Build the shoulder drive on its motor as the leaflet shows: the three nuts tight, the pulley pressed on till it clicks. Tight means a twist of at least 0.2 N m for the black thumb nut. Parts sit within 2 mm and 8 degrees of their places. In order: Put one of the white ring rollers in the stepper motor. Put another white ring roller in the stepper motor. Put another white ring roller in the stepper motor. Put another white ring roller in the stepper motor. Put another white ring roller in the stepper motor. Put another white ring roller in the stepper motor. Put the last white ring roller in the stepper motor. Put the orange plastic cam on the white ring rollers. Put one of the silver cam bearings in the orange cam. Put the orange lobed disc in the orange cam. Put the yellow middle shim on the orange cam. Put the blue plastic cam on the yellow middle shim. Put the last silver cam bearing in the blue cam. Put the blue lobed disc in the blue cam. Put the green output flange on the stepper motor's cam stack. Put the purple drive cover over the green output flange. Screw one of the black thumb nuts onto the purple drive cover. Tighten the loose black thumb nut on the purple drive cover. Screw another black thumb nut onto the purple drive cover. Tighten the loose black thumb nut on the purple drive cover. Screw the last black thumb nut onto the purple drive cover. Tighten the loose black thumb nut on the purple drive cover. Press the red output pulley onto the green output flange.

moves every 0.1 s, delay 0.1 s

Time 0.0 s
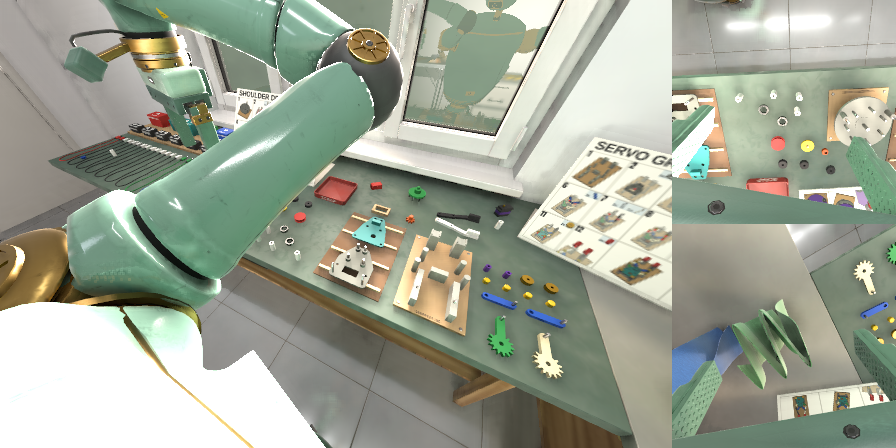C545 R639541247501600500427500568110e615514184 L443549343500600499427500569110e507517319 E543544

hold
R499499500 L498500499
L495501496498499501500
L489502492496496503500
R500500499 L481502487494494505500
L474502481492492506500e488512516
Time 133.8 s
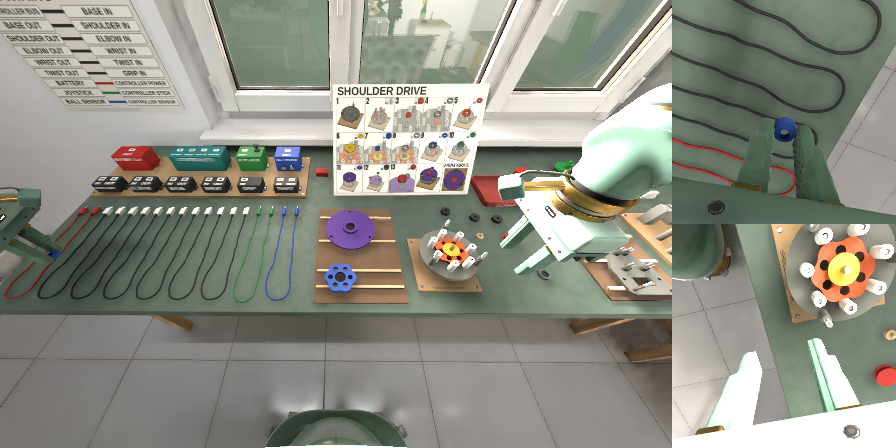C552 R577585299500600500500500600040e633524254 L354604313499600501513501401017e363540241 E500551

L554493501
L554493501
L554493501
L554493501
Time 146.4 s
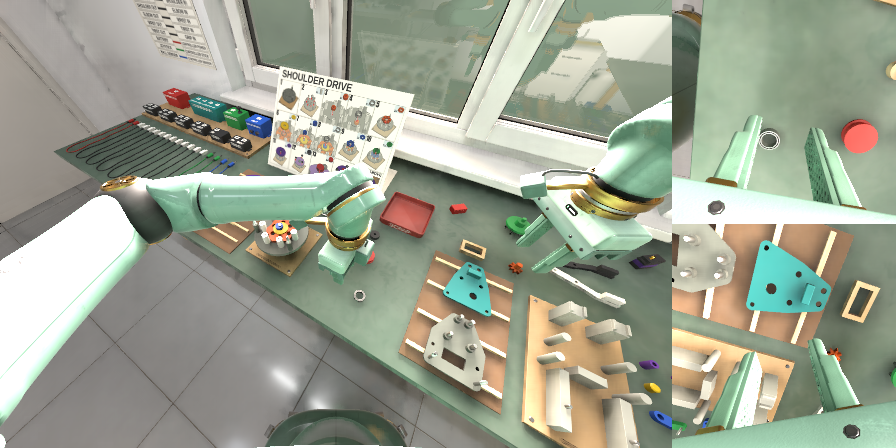C552 R584585300500600500500500600040e635527249 L507610303500600500551500586037e433558302 E500551

L521514482e521504500
L513511489500501499500e511501500
L505508496
L501504498
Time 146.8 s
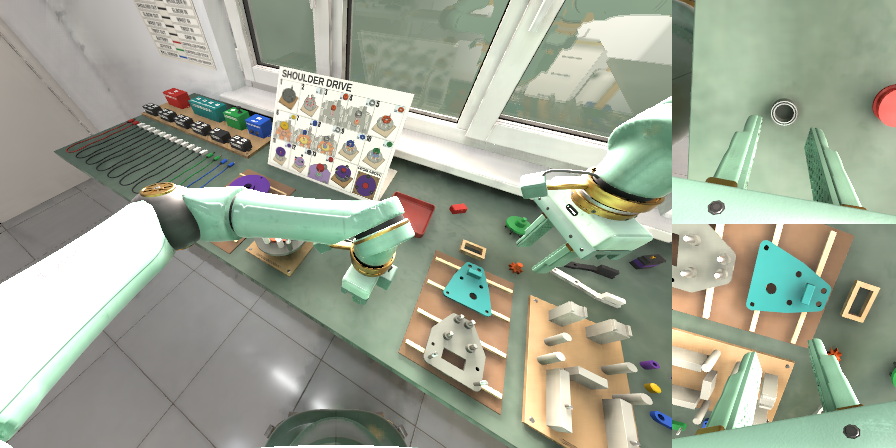C552 R584585300500600500500500600040e635527248 L516616296500600500553500585037e443561302 E500551

hold
L500500500
hold
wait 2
L500500500500504500500
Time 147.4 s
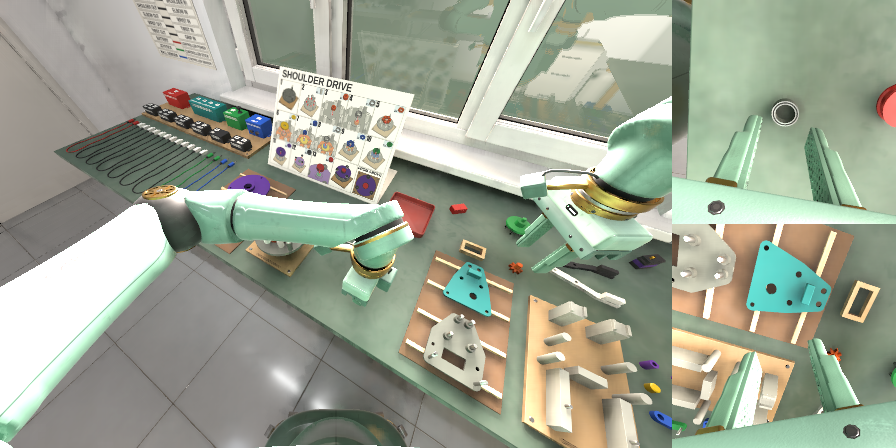C552 R584585300500600500500500600040e635527248 L516617296500600500553500585037e443562301 E500551

L499500500500510500500
L499501499500517500500
L499503499500524500500
L499503500500527500500
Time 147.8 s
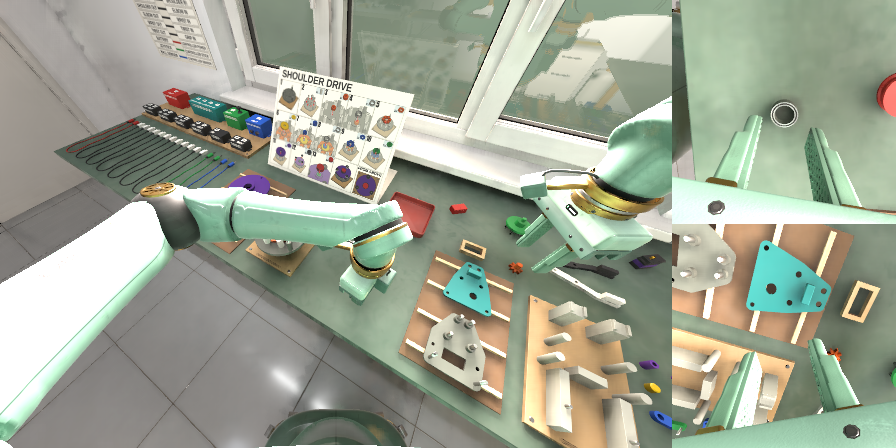C552 R584585300500600500500500600040e635527248 L515618296500600500569500573037e443560302 E500551

L499502500500528500500
L499503499500529501500
L499503499500528500500
L498503499500528500500
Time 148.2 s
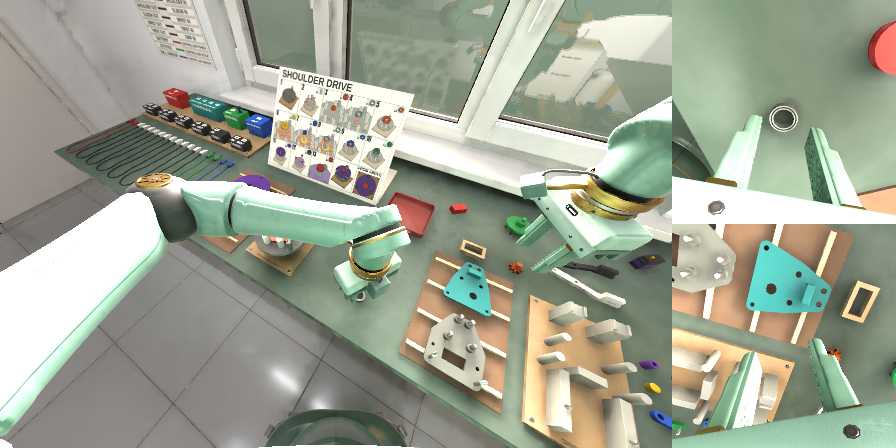C552 R584585300500600500500500600040e635527248 L515619296500600500593500537037e443556303 E500551

L498502500500528500500
L499502500500528500500
L499503499500527500500
L499503499500523500500
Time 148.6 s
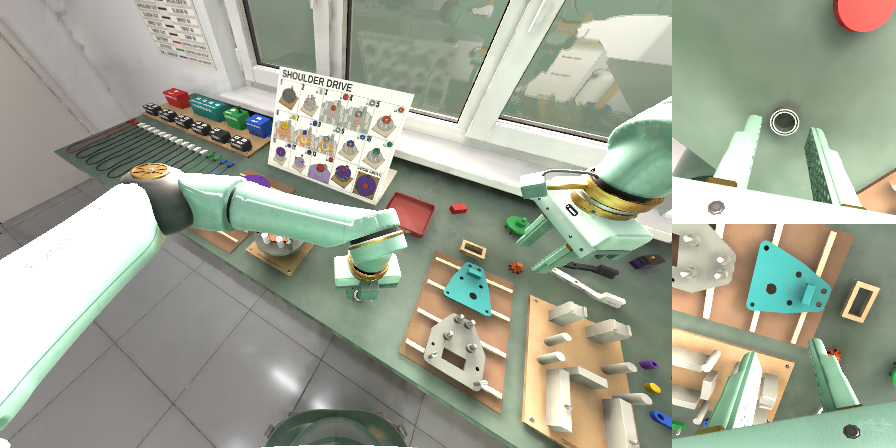C552 R584585300500600500500500600040e635527248 L515620296500600500600500499037e443554303 E500551

L499504499500518500500
L499506500500511500500
L500507500500505500500
L500506500
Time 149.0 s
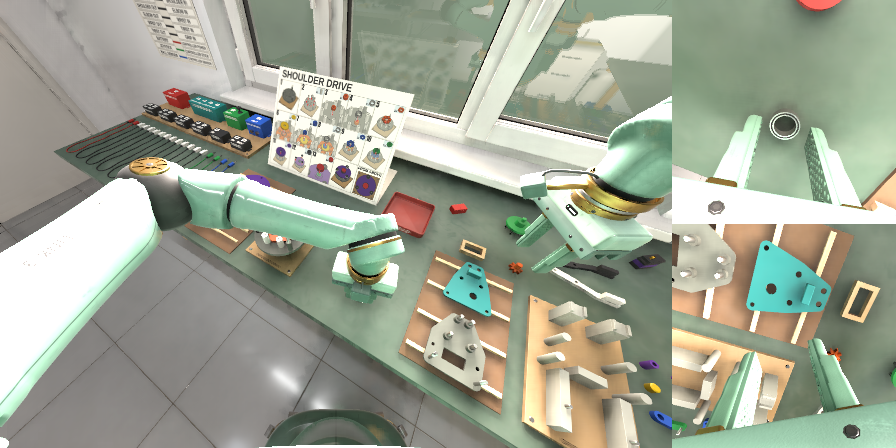C552 R584585300500600500500500600040e635527248 L514623296500600500596500471037e444553304 E500551

L500503500500500500463
hold
L500500499
hold
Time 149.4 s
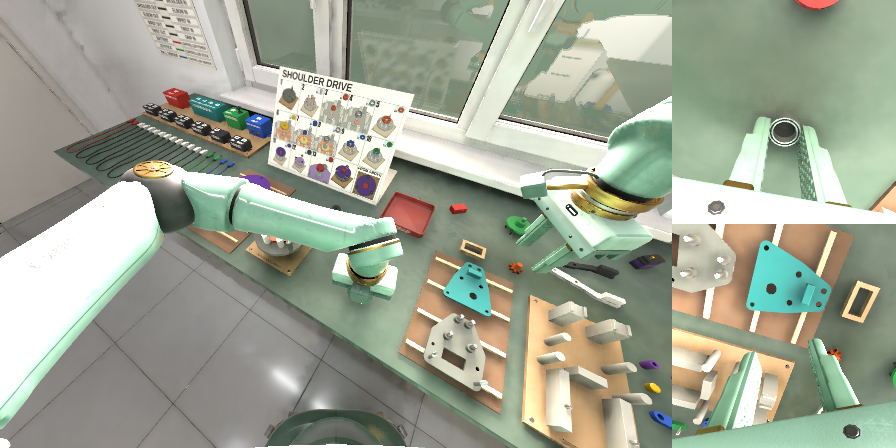C552 R584585300500600500500500600040e635527248 L514624296500600500595500470024e444553304 E500551

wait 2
L499492500
L498483501
L493472505500499500500
L485465511500498500500
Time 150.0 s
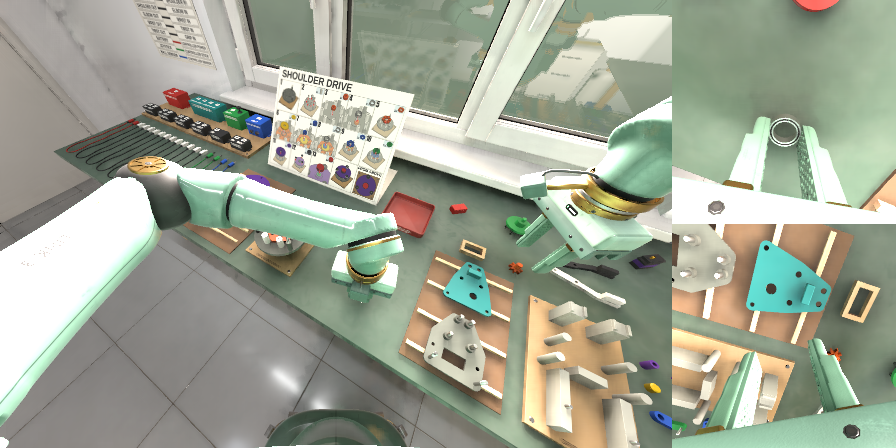C552 R584585300500600500500500600040e635527248 L513619297500600500596500470024e442549304 E500551

L475468518499497500500
L468475524499496500500
L464480528500496501500
L462482529500496501500
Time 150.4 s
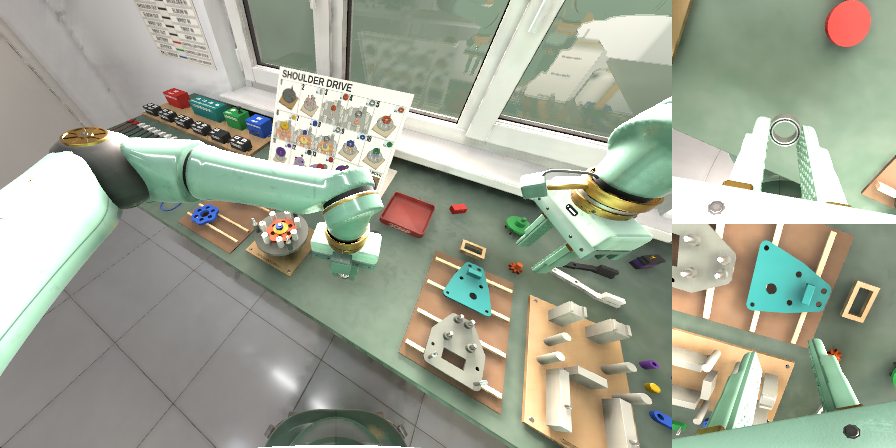C552 R584585300500600500500500600040e635527248 L502606306501600500597499475024e428540304 E500551

R500499499 L462483528500495500500
L462483528500495500500
L462483529500495501500
L462484529500496501500
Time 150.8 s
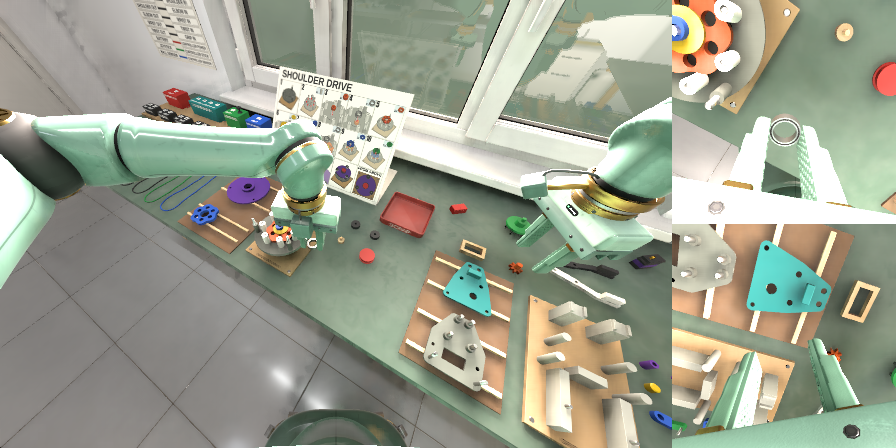C552 R584585300500600500500500600040e635527248 L485599319501600500598499482024e414535300 E500551

L463489529500496500500
L465496527500496500500
L475509519501497501500
L487520510501498501500
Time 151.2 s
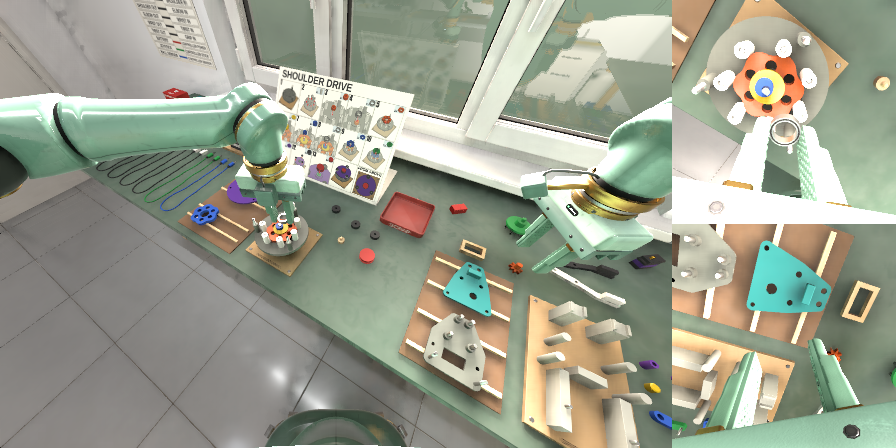C552 R584585300500600500500500600040e635527248 L470596331501600499599499488024e406533297 E500551

L495520504
L498513500
L500505499
hold
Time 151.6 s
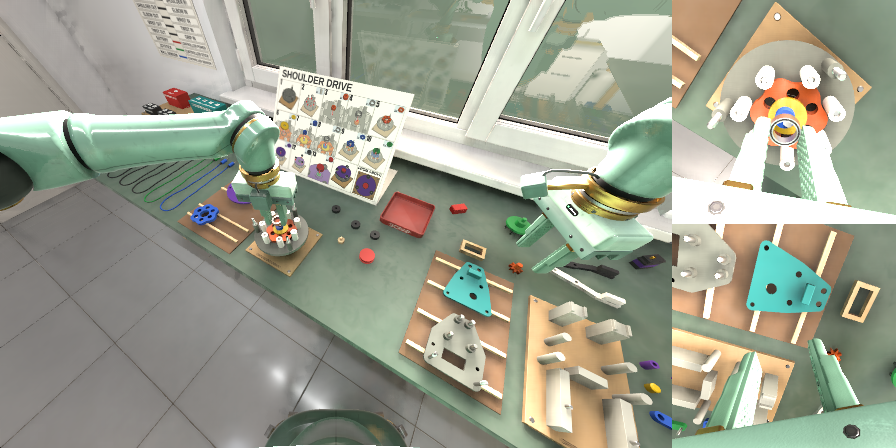C552 R584585300500600500500500600040e635527248 L467603333500600500599500489024e406537297 E500551

hold
hold
L500500499502500499500
L500501499505500499500
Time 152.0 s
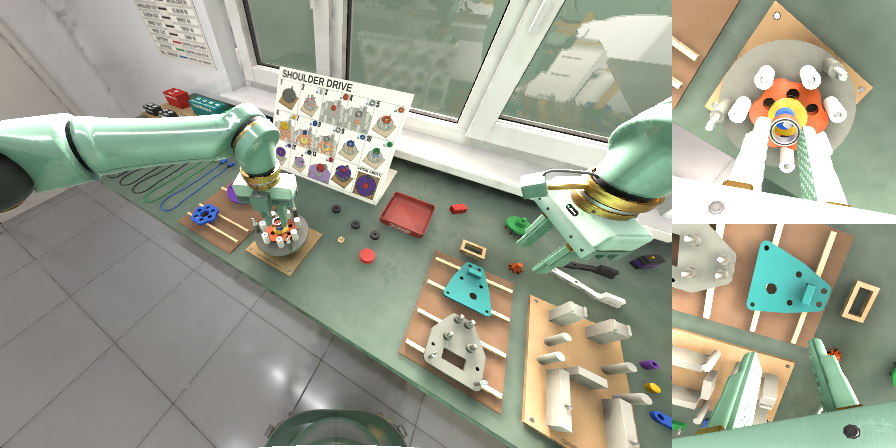C552 R584585300500600500500500600040e635527248 L467604333500600501599500489024e405537297 E500551

L500502499509500499500
L500502499512500499500
L500502499512500499500
L500501499510500499500
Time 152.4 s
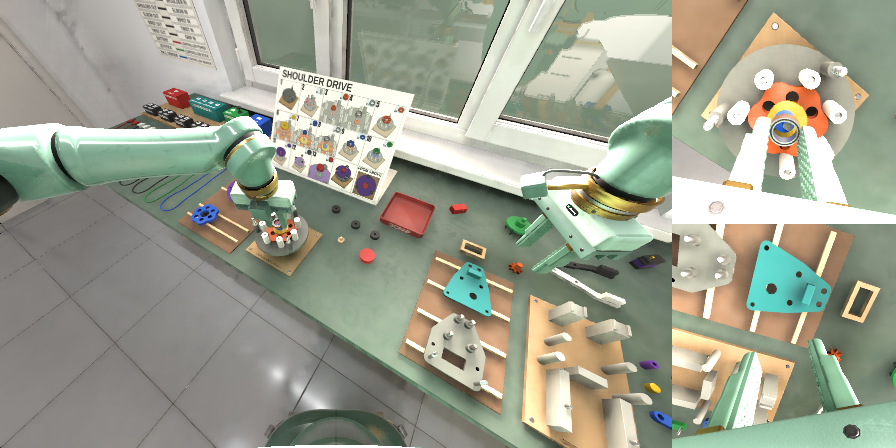C552 R584585300500600500500500600040e635527248 L467605333502599517599500489024e401538295 E500551

L500501500507500499500
L500501500504500499500
L500501499
L500502499
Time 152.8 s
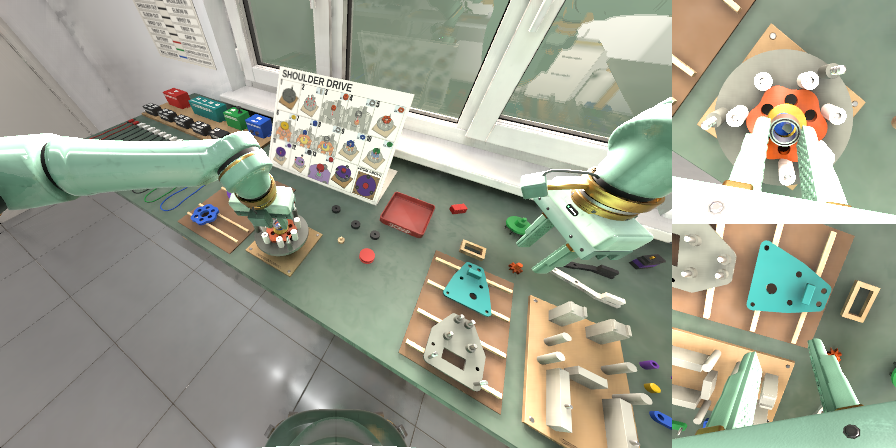C552 R584585300500600500500500600040e635527248 L467605333503597524599499489024e399539293 E500551

hold
L499501500
L500501500
L500501501
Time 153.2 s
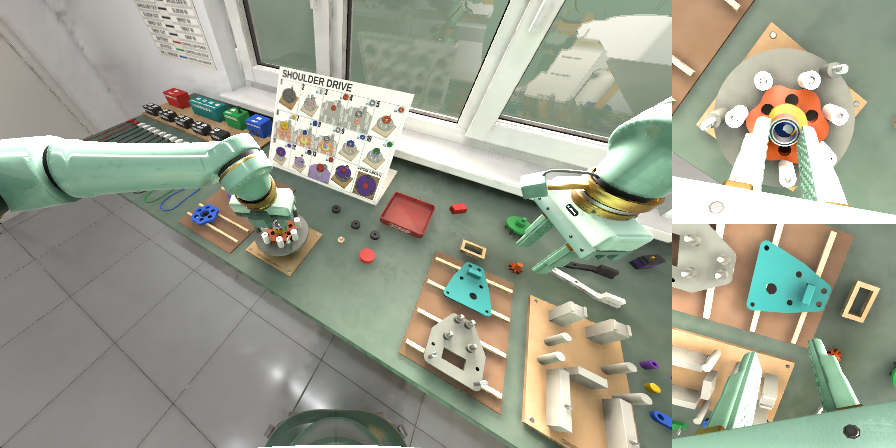C552 R584585300500600500500500600040e635527248 L467606333503597524599499489024e399540294 E500551

L500500501
L500500501499500501500
L500500501494500501500
L500500501489500501500
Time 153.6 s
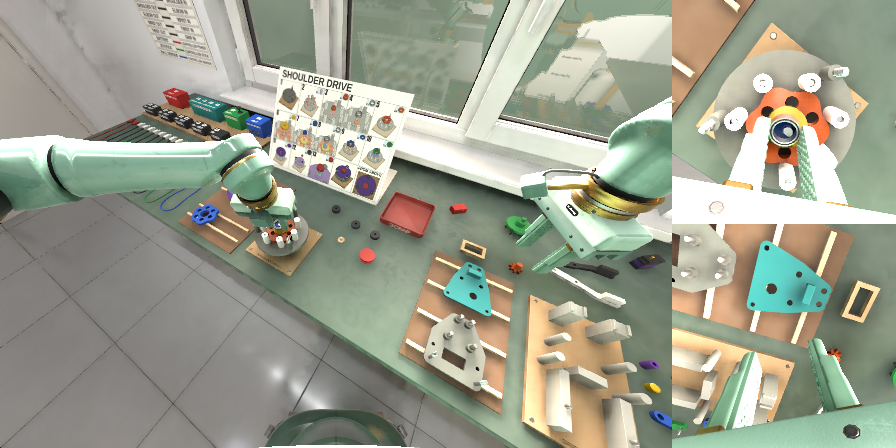C552 R584585300500600500500500600040e635527248 L467606333502598522599500489024e400540294 E500551

L500501500485500501500
L500501499485500502500
L500500499491500501500
hold
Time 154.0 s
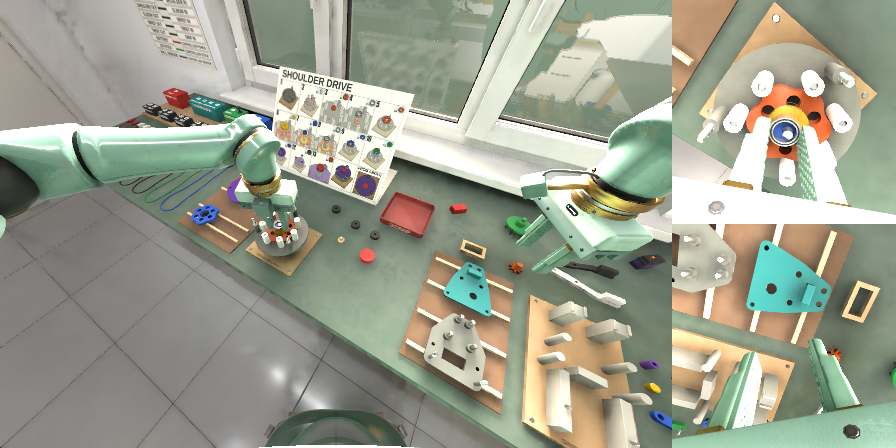C552 R584585300500600500500500600040e635527248 L467607333500600500599500489024e406539297 E500551

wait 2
L500500500
hold
L500501499
L500503499500500500514
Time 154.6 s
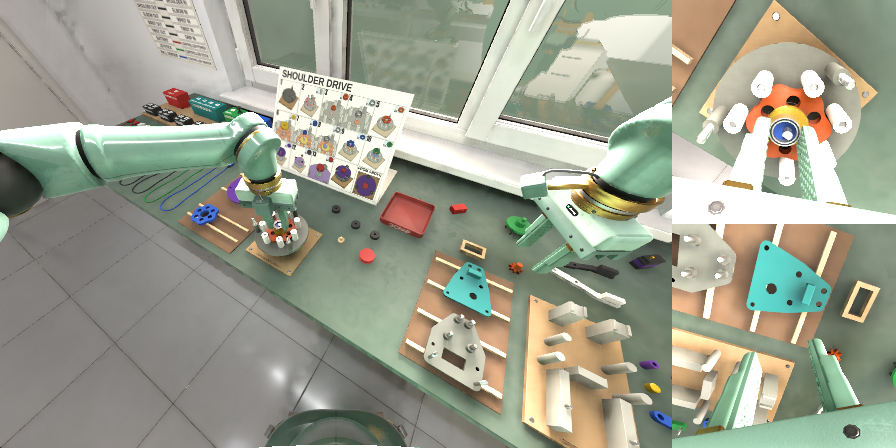C552 R584585300500600500500500600040e635527248 L467607333500600500599500489024e406539297 E500551

L500502499500500500507
hold
hold
hold
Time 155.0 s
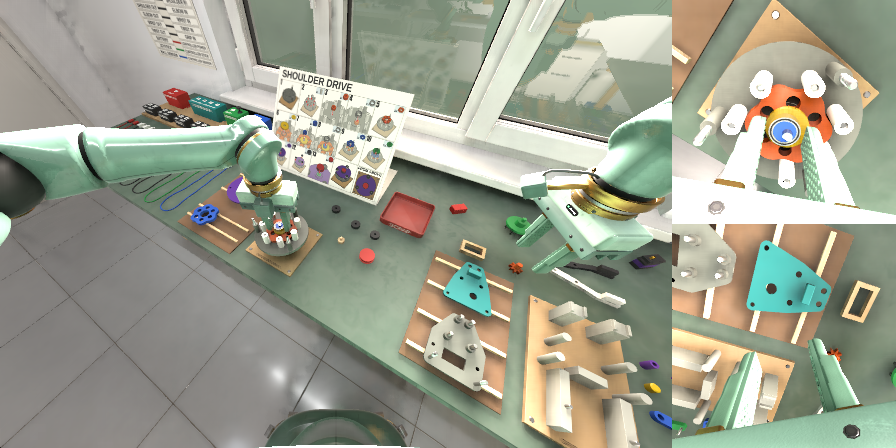C552 R584585300500600500500500600040e635527248 L467608333500600500599500489031e406540297 E500551

hold
L500492500
L500482500
L500467499
L498457500500499500500
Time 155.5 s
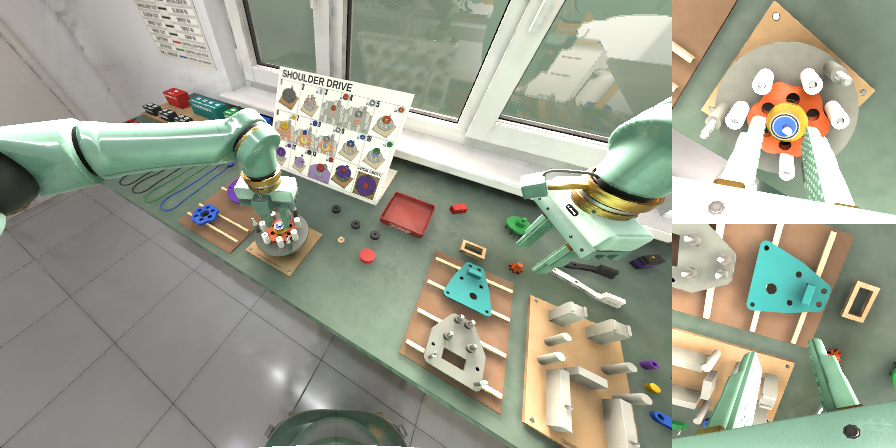C552 R584585300500600500500500600040e635527248 L467604333500600500599500489031e406537297 E500551

L491462502500494500500
L483475506500487500540
L473493510500479500540
L465509512500474500538
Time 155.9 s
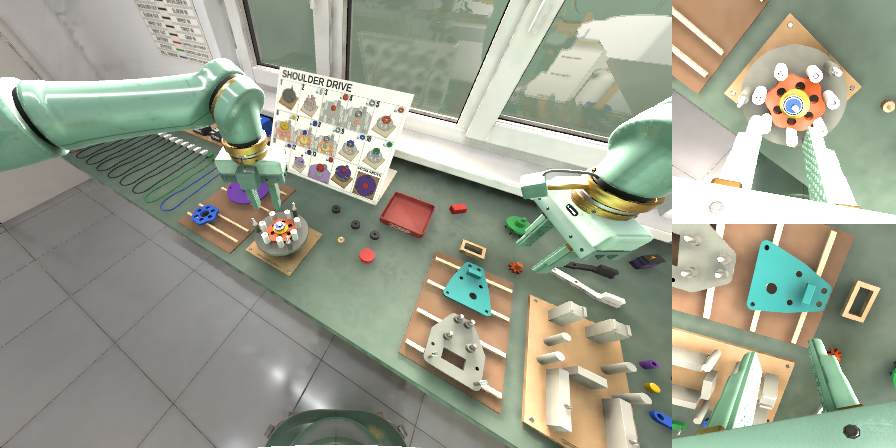C552 R584585300500600500500500600040e635527248 L463589335500600500600500499048e403529295 E500551

L462516513500472500500
L462516514500472500500
L462515513500472501500
L462515513500472501500
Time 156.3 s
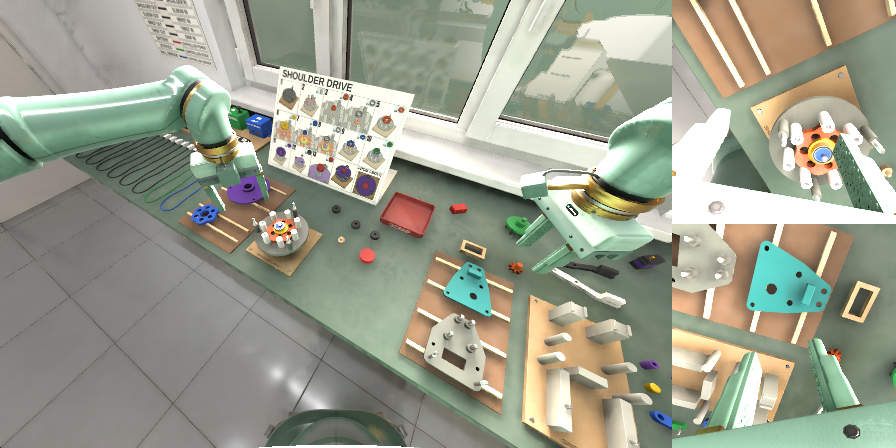C552 R584585300500600500500500600040e635527248 L445595342501600500589500545086e394535290 E500551

L462516513500472500500
L462515514500472500500
L463515513501473500500
L462515513501472501500
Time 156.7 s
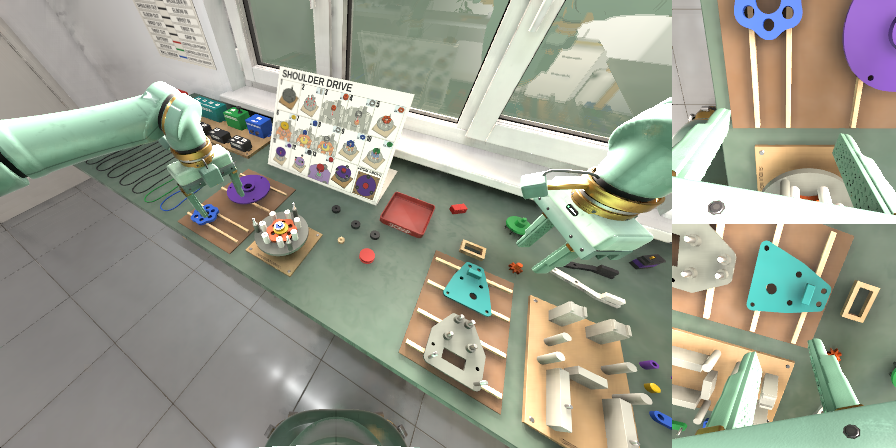C552 R584585300500600500500500600040e635527248 L429603348501600499562500579086e390540287 E500551

L463515513500472501500
L464515513500474500500
L468513511501477500500
L475510509501481501500
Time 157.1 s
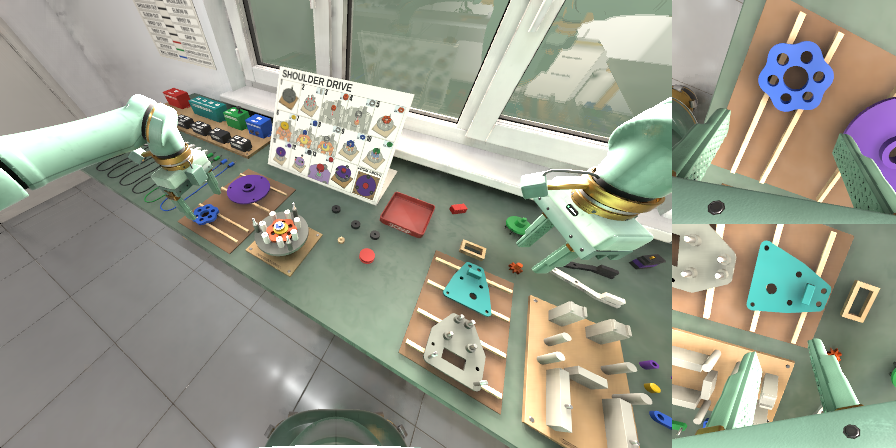C552 R584585300500600500500500600040e635527248 L412610354501600499525501597086e389544286 E500551

L486509505500489501500
L494509502500495500500
L498505500
hold
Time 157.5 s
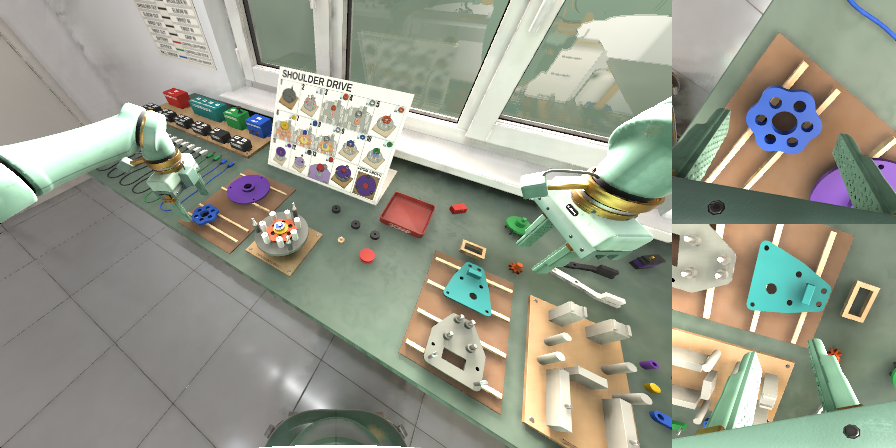C552 R584585300500600500500500600040e635527248 L407613356500600499510501600086e390546287 E500551

L500499500
hold
hold
L501504500
L501509500500501500500
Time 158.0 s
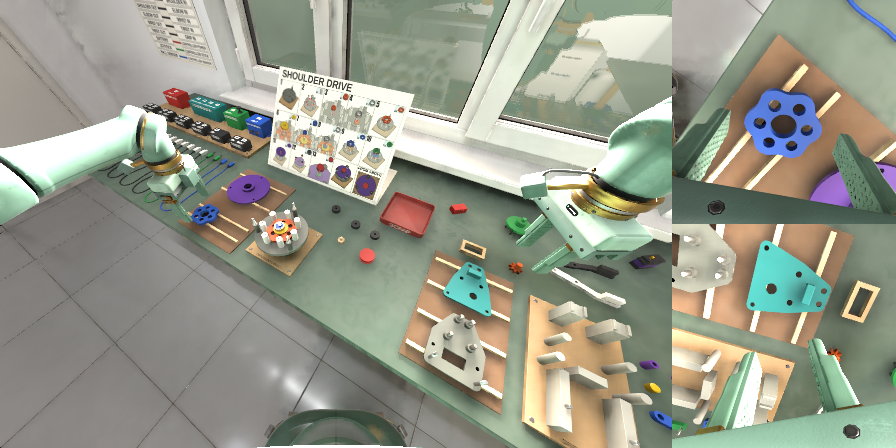C552 R584585300500600500500500600040e635527248 L407614356500600499510500600086e390546287 E500551

L501514500
L501516500
L501511500501501500500
L500505500
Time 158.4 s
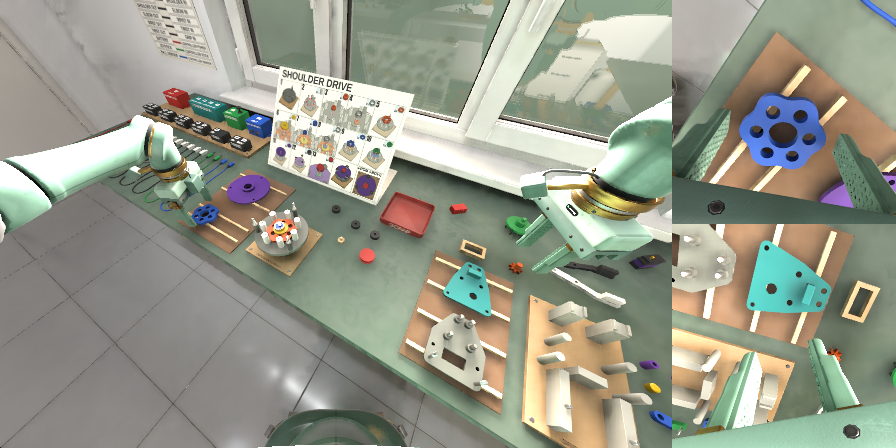C552 R584585300500600500500500600040e635527248 L407620356500600499511501599086e392550287 E500551

L499503500
L500502500
hold
hold
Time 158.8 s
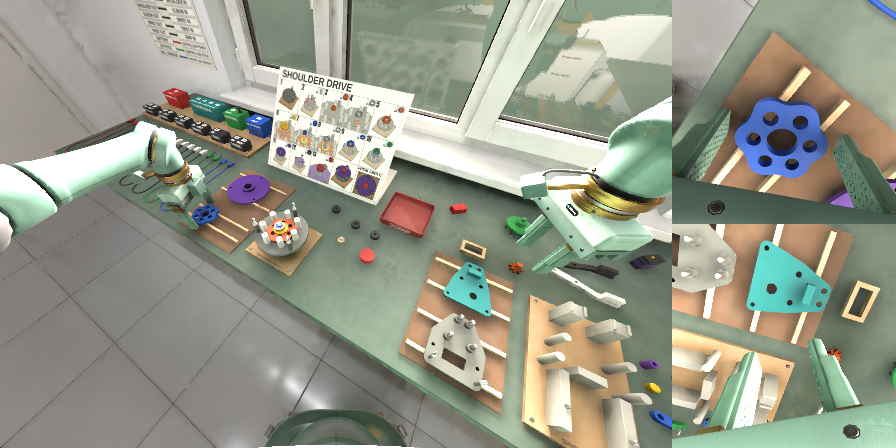C552 R584585300500600500500500600040e635527248 L407622356500600500512500599086e392550287 E500551

L500500499500500500477
hold
hold
hold
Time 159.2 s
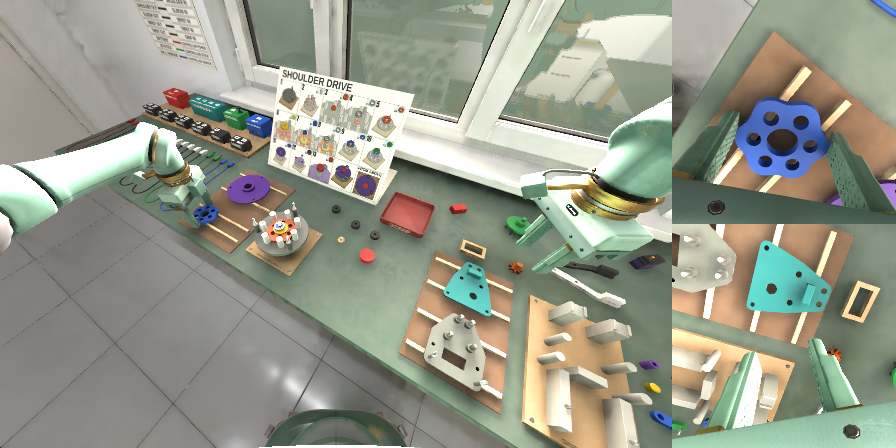C552 R584585300500600500500500600040e635527248 L407622356500600500512500599073e392550287 E500551

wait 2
L500491500
L501481499
L506469497
L513462494
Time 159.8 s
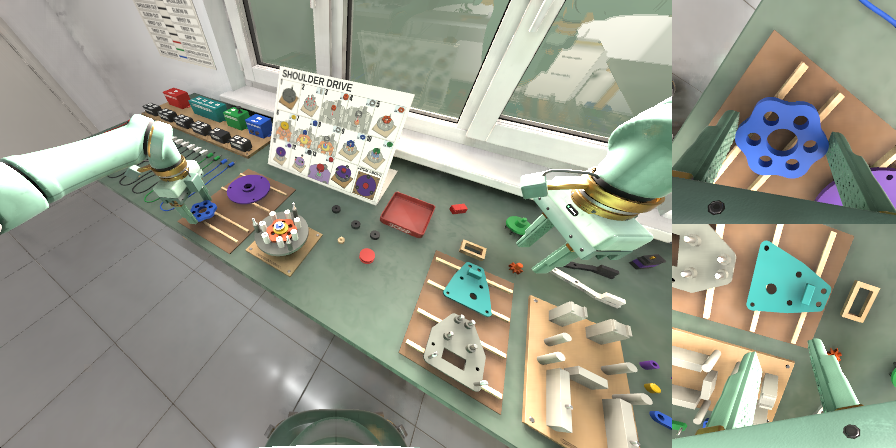C552 R584585300500600500500500600040e635527248 L408614356500600500512500599073e390546286 E500551

L529469489
L543480484499499500500
L549486482
L551486481
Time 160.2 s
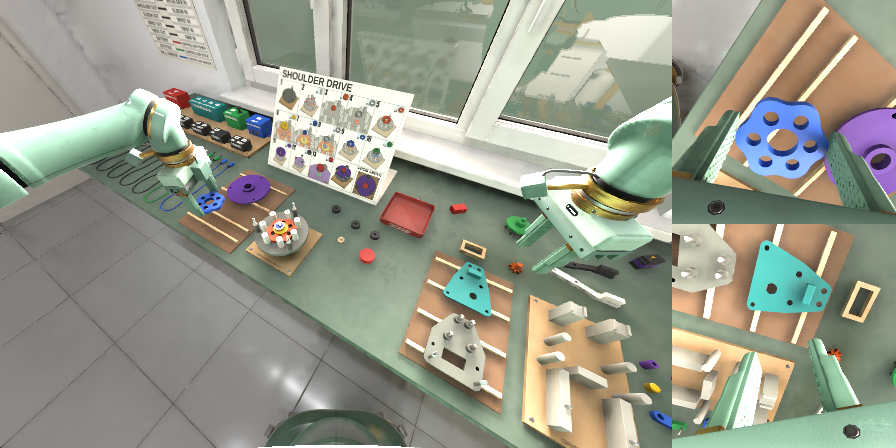C552 R584585300500600500500500600040e635527248 L425604350500600500511500599073e390542287 E500551

L550486481
L550486481
L550486481
L550486481
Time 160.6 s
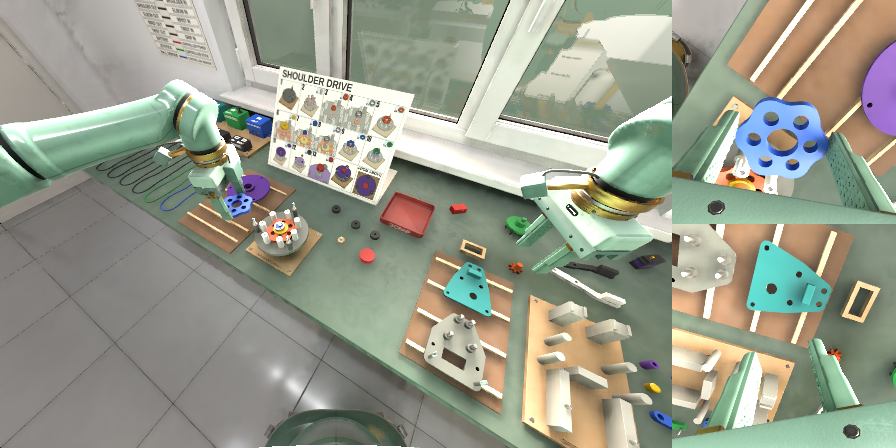C552 R584585300500600500500500600040e635527248 L446598342500600500511500599073e395540291 E500551

L550486481
L547490483
L531506488
L514521494
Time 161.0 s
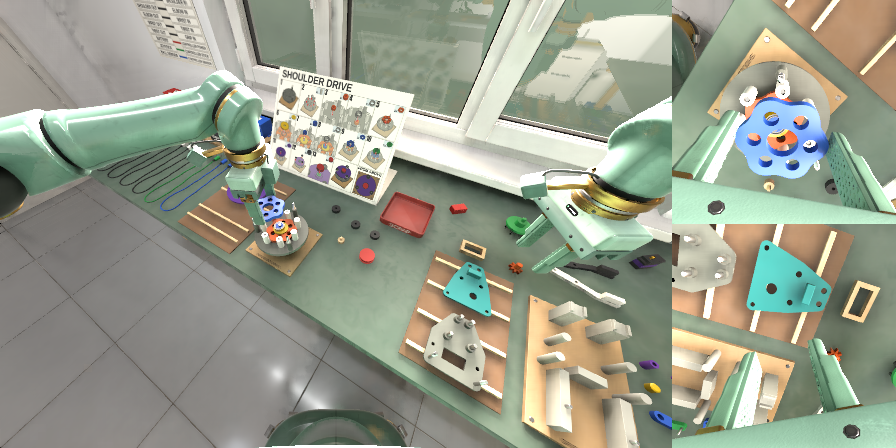C552 R584585300500600500500500600040e635527248 L465595335500600500511500599073e404540296 E500551

L504522498
L501514499
L500506499
hold
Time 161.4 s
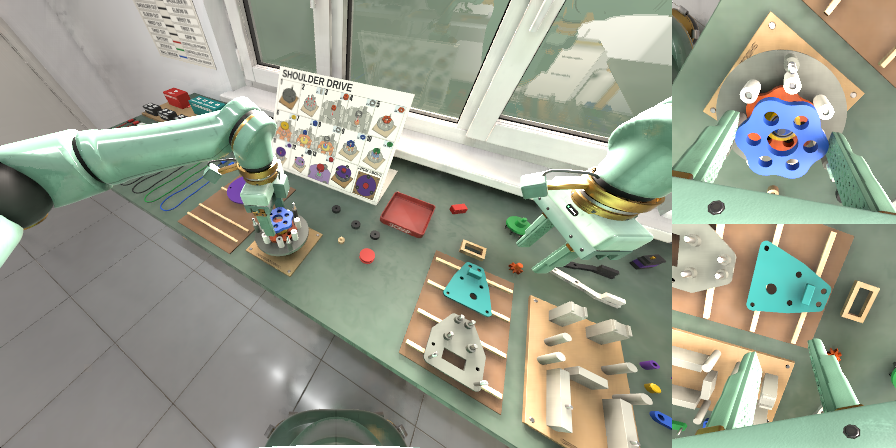C552 R584585300500600500500500600040e635527248 L466602334500600499511501599073e405544296 E500551

hold
L500500500
L500500500499499500500
L499500499493499501500
L498499499487500501500
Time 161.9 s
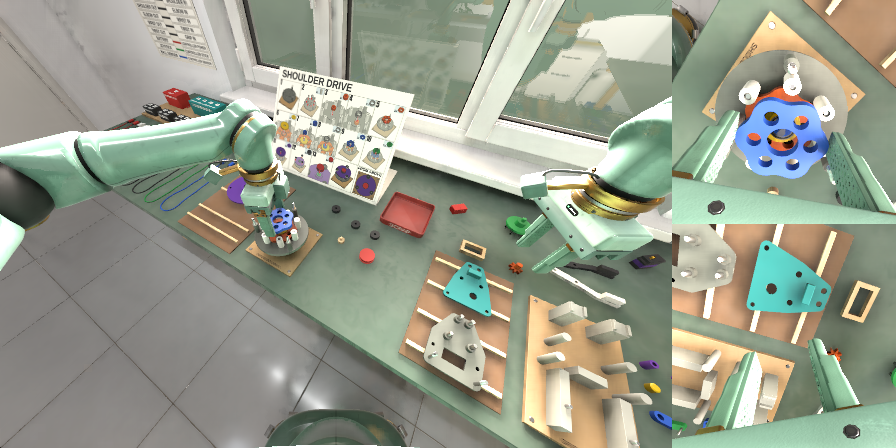C552 R584585300500600500500500600040e635527248 L466603334500600497510503599073e406544297 E500551

L499500500490500501500
hold
L500502499
L500504499
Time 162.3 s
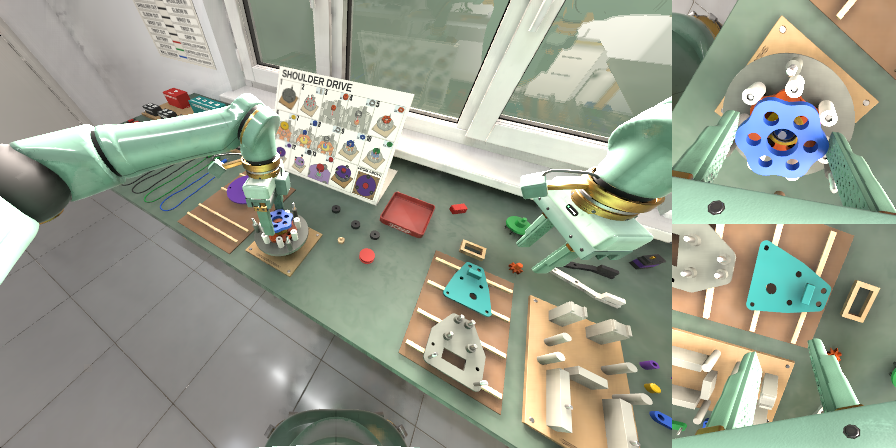C552 R584585300500600500500500600040e635527248 L466603334499599486510514599073e409543298 E500551

L499504501
L500502502
hold
L501501500
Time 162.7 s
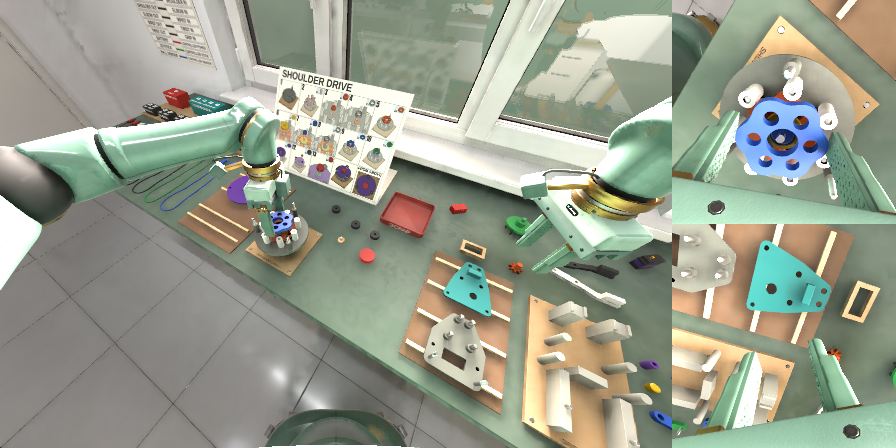C552 R584585300500600500500500600040e635527248 L466605335499599486510514599073e409544298 E500551

L501502500
hold
L500501500
L499501500
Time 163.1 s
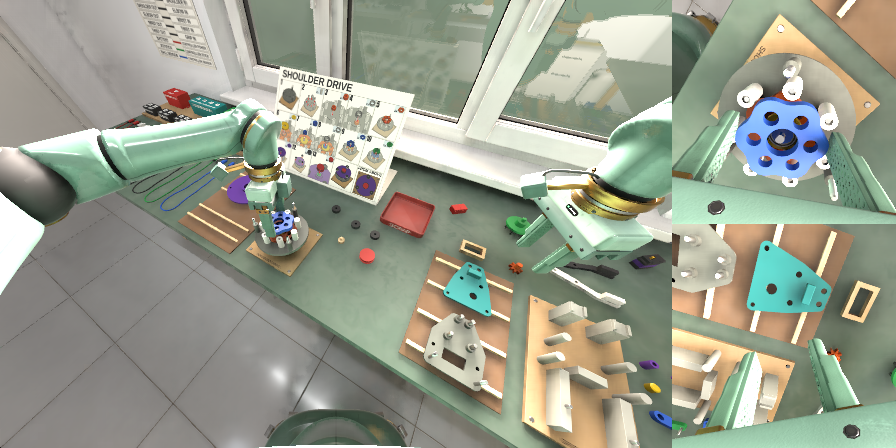C552 R584585300500600500500500600040e635527248 L466605335499599486510514599073e409545298 E500551

L499501500
L500501500
L500502500
L500502500
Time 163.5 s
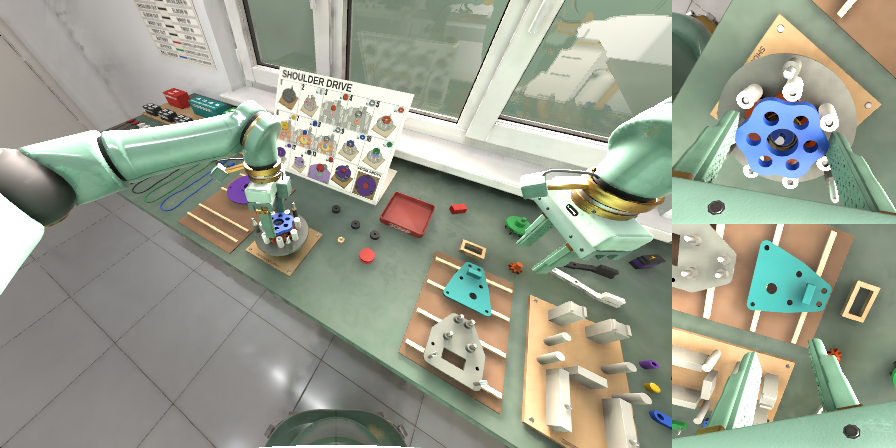C552 R584585300500600500500500600040e635527248 L466606334499599486510514599073e409545298 E500551

L499501500
hold
L499500499
L499500499
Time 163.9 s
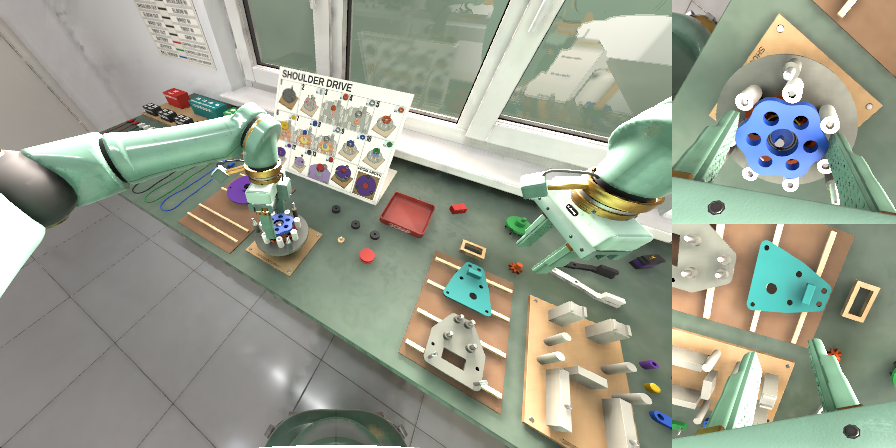C552 R584585300500600500500500600040e635527248 L466606334499599486510514599073e409545298 E500551

L500500499
L502500499
hold
L500499499
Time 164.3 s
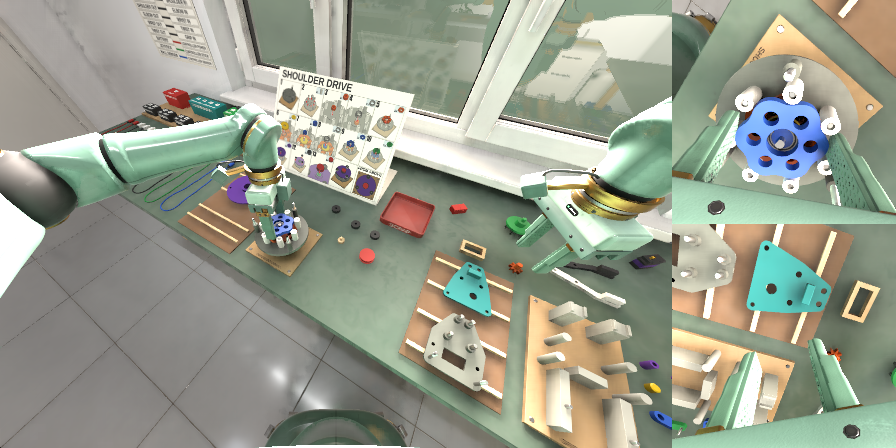C552 R584585300500600500500500600040e635527248 L466607334499599486510514599073e409546298 E500551

hold
L499500499
L499501499503500500500
L500501500506500499500
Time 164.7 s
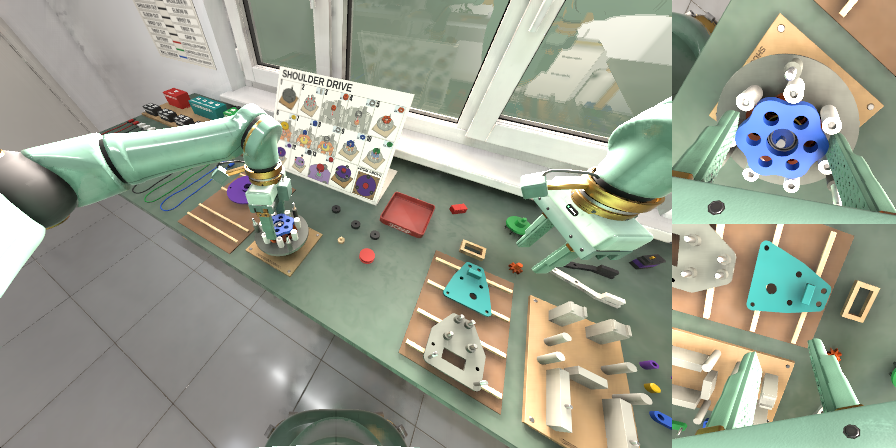C552 R584585300500600500500500600040e635527248 L466607334499599487510513599073e408546298 E500551

L500500500507500499500
L500500500507500499500
L500501500506500500500
L500501500504500500500
